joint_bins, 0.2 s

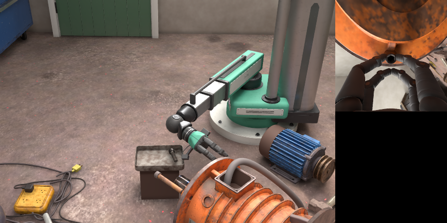R joints -59 105 105 81 -78 132, 229 756 304, -72 68 -16, -35 -55 -75, 16, tips 20 -16 146, 18 16 146, -18 5 143, -18 -6 143. Torso joints 12. Camera 349 1907 1184, 6 -86 -51, -100 -6 -1

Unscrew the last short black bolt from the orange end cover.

128 127 127 124 127 61 1 127 128 127 128 129 128 128 128 128 128 128 127 128
